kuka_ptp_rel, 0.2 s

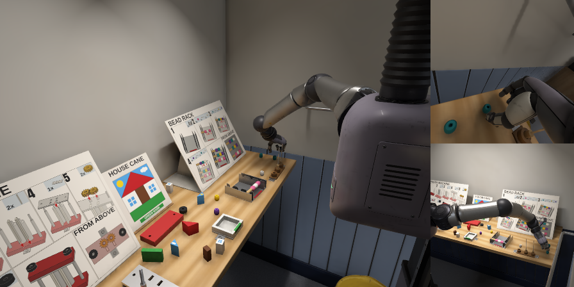R joints 113 67 18 66 82 70 -19, 358 -630 53, 18 -32 -93, -87 -50 0, 24, tips 13 14 104, 13 65 105, 5 36 62, -8 34 55. Torso joints 791. Base. Camera 148 480 522, 40 -84 -36, -91 -42 -2

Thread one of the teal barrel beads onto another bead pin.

PTP_REL {A1 -9.71, A2 -3.24, A3 3.01, A4 -6.35, A5 4.53, A6 -4.53, A7 -1.06}
GRIP(16.7)
SET_thumb({thumb_x -0.1, thumb_y 5.1, thumb_z 0.0})
SET_index({index_x 0.0, index_y -5.2, index_z 0.0})
